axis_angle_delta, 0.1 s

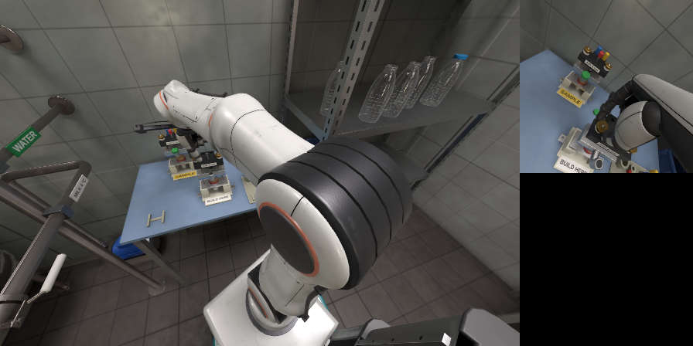R 575 -48 1030, 0 0 -100, 92 -38 0, 3, tips 8 50 177, 35 83 179, 9 64 99, -14 59 89, -31 58 80. Base. Camera 3 103 1461, 54 -46 -70, -65 -76 0

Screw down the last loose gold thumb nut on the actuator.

position: 0.0 0.0 0.0; rotation: -0.02 0.76 -0.65 0.1; gripper: 0.0; thumb: 1.3 0.7 -0.2; index: -0.7 -0.7 -0.3; middle: 0.0 0.0 0.0; little: 0.0 0.0 0.0
base: 0.0 0.0 0.0
